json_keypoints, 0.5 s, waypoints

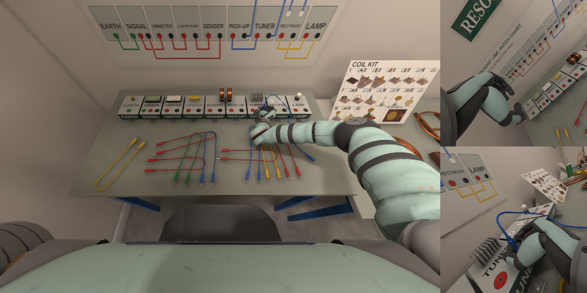R 633 -209 54, 93 25 -27, 26 -97 1, 0, tips 18 30 89, 16 47 91, 6 38 52. L 470 303 488, 0 0 -100, -100 0 0, 11, tips 14 -22 91, 14 -56 92, 5 -37 62. Base. Head 0 55. Camera 104 1 577, 50 0 -86, 0 -100 0
{"right": {"points": [521.4, -238.9, 86.5, 630.3, -199.3, 53.7, 635.5, -218.6, 53.9], "thumb": [18.1, 30.0, 88.5], "index": [15.6, 46.7, 90.6], "middle": [5.5, 37.6, 52.3]}, "left": {"points": [469.6, 303.6, 608.2, 454.1, 303.3, 488.2, 485.5, 303.3, 488.2], "thumb": [14.3, -22.3, 90.6], "index": [14.3, -56.1, 91.7], "middle": [5.0, -36.5, 62.1]}, "base": [0.0, 0.0, 0.000], "head": [0.001, 0.962]}

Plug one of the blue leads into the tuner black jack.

{"right": {"points": [521.4, -238.1, 74.2, 630.0, -198.2, 40.6, 635.3, -217.9, 40.6], "thumb": [17.6, 49.0, 77.5], "index": [19.6, 28.8, 77.6], "middle": [5.5, 37.6, 52.2]}, "left": {"points": [470.8, 303.4, 608.2, 455.2, 303.1, 488.2, 486.8, 303.2, 488.2], "thumb": [14.7, -22.0, 90.6], "index": [14.4, -56.9, 91.4], "middle": [5.8, -36.6, 62.3]}, "base": [0.1, 0.1, 0.000], "head": [0.000, 0.960]}
